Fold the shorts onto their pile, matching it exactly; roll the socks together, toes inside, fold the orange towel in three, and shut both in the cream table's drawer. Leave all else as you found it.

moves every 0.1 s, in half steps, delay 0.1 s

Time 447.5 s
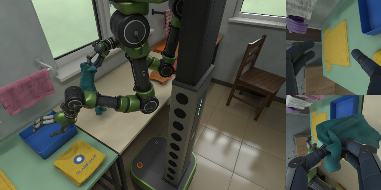C538 R422613454440563450527574561000t500492641i512508644m488508644e530641499 L385648372414544474536588530071t500544646i512456647m488457647e499641415

hold
hold
hold
hold
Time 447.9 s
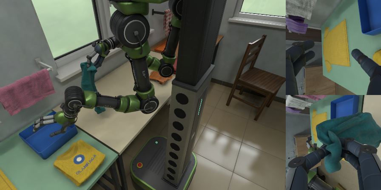C538 R422613455440563450527574561000t500492641i512508644m488508644e530641499 L385648372414544474536588530071t500544646i512456647m488457647e499641415

hold
hold
hold
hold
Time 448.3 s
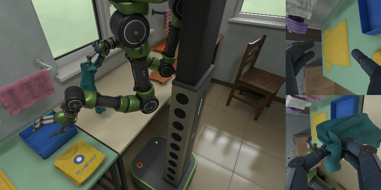C538 R422613455440563450527574561000t500492641i512508644m488508644e530641499 L385648372414544474536588530071t500544646i512456647m488457647e499641415

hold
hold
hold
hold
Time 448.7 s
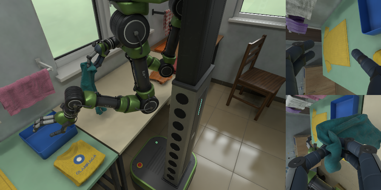C538 R422613455440563450527574561000t500492641i512508644m488508644e530641499 L385648372414544474536588530071t500544646i512456647m488457647e499641415

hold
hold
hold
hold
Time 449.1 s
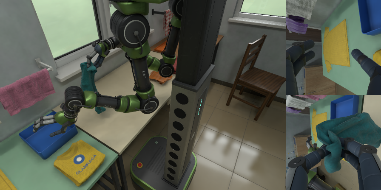C538 R422613455440563450527574561000t500492641i512508644m488508644e530641499 L385648372414544474536588530071t500544646i512456647m488457647e499641415

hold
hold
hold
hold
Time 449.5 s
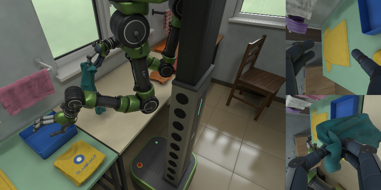C538 R422613455440563450527574561000t500492641i512508644m488508644e530641499 L385648372414544474536588530071t500544646i512456647m488457647e499641415

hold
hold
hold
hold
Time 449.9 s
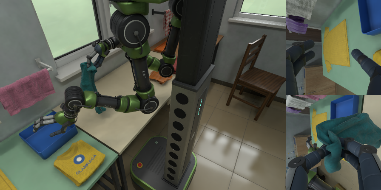C538 R422613455440563450527574561000t500492641i512508644m488508644e530641499 L385648372414544474536588530071t500544646i512456647m488457647e499641415

R505504507
R509510517501498498500
R514518529
R516524537501498498500
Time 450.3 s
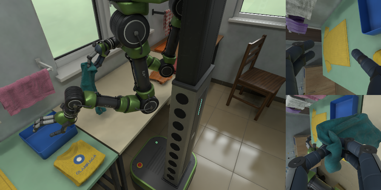C538 R422614456441563450527574561000t500492641i512508644m488508644e531641499 L385648372414544474536588530071t500544646i512456647m488457647e499641415

R518532545502498497500
R519536548
R519540548502500497500
R519542548503500495500
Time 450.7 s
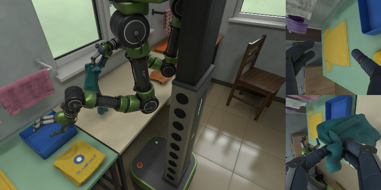C538 R425619463443565450528573562000t500492641i512508644m488508644e535642501 L385648372414544474536588530071t500544646i512456647m488457647e499641415

R517546547
R517548547503500495500
R516548544
R516548544505500496500
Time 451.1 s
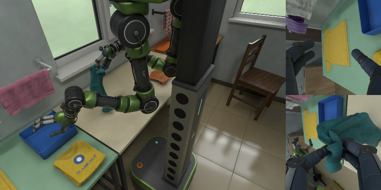C538 R428627472444567451530571563000t500492641i512508644m488508644e540642501 L385648372414544474536588530071t500544646i512456647m488457647e499641415

R516548544
R517548542503500495500
R519548543
R520548541503502495500
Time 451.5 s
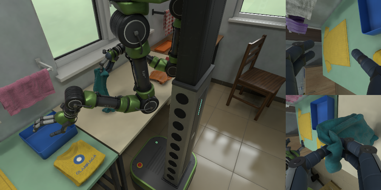C538 R430636480446569452531570565000t500492641i512508644m488508644e544642501 L385648372414544474536588530071t500544646i512456647m488457647e499641415

R520548541503502495500
R522548542504502493500
R522546542504502493500
R523546541504504493500
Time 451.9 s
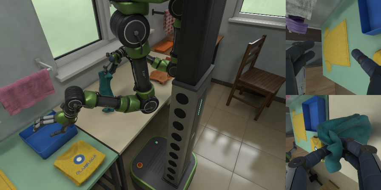C538 R434646488448572453534567565000t500492641i512508644m488508644e547642500 L385648372414544474536588530071t500544646i512456647m488457647e499641415

R523546541504504493500
R523548541502504492500
R523548541502504492500
R523546541504504493500
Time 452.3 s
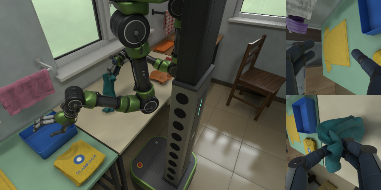C538 R438654496450575456539565566000t500492641i512508644m488509644e550642499 L385648372414544474536588530071t500544646i512456647m488457647e499641415

R524546542504502493500
R525546540504502493500
R526548538502504492500
R528546539502504492500t500517491
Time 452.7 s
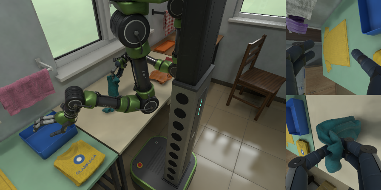C538 R442663503453578458542562566000t500492641i512508644m488509644e551642498 L385648372414544474536588530071t500544646i512456647m488457647e499641415

R529546538502504492500
R529546538502504492500
R530548536503504490500
R530548536503504490500
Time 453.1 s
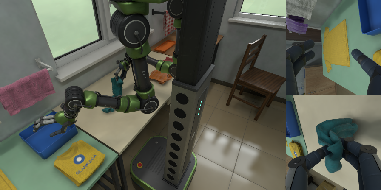C538 R447672510456580460547559566000t500492641i512508644m488509644e552642497 L385648372414544474536588530071t500544646i512456647m488457647e499641415

R533546535503504490500
R534546533502504492500
R534546533502504492500
R534548533502504492500
